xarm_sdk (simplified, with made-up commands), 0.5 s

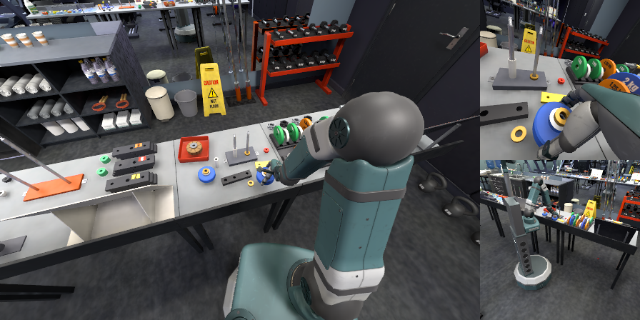R 465 155 856, -1 35 -94, 98 -17 -7, 81, tips 15 -1 125, 21 95 126, 4 96 126. Base. Head 11 53. Camera 13 187 1543, 60 12 -79, 19 -98 0
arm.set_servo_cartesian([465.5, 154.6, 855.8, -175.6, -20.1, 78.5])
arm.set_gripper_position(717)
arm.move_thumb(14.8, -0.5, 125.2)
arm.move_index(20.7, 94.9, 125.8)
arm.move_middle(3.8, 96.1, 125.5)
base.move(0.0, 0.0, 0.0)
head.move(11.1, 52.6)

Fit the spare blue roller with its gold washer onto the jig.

arm.set_servo_cartesian([520.2, 194.5, 928.7, -176.0, -20.2, 80.9])
arm.set_gripper_position(585)
arm.move_thumb(15.9, 22.5, 125.9)
arm.move_index(20.8, 79.2, 126.8)
arm.move_middle(4.3, 87.5, 125.5)
base.move(-0.1, 0.0, 0.0)
